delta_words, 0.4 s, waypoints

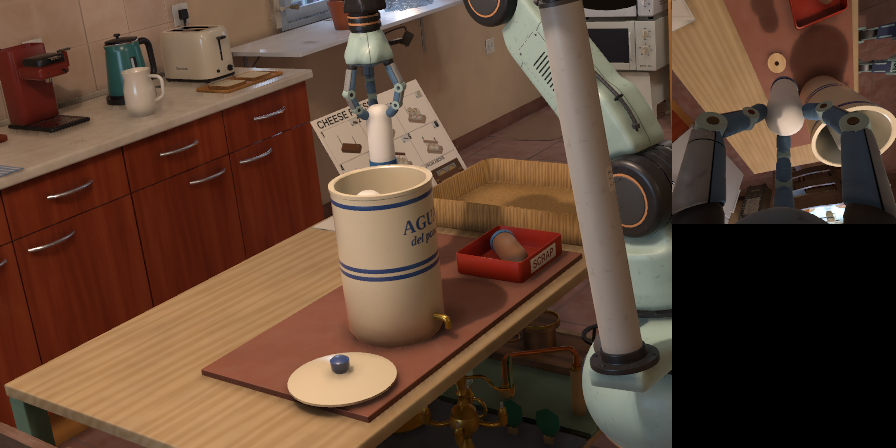R 17 441 1914, 0 100 1, 4 1 -100, 39, tips 0 -29 146, 27 16 146, -20 11 146. Base. Camera 814, -4 32 95, 99 13 0

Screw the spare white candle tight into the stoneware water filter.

R right 3 up 68 near 65 tipnear 1 ccw 4 close 14t500520492i476484487m524488486
